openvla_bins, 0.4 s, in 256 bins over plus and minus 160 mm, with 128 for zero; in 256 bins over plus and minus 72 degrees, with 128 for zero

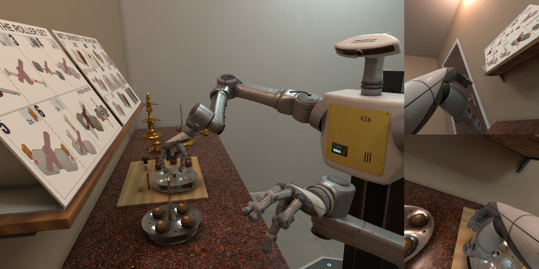R -111 133 1104, 2 100 5, -99 2 15, 39, tips 14 23 134, 26 78 136, 7 78 135, -11 44 71. L 105 177 533, -74 60 -30, 32 71 63, 104, tips 9 10 133, 25 -111 135, 7 -113 136, -11 -44 71. Base. Camera 558, -5 -96 -27

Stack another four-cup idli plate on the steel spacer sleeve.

125 110 205 133 152 135 96 128 128 128 128 128 128 128 128 128 128 128 128 128 128 128 128 128 128 255 128 128 128 128 128 128 128 128 128 128 128 128 128 128 128
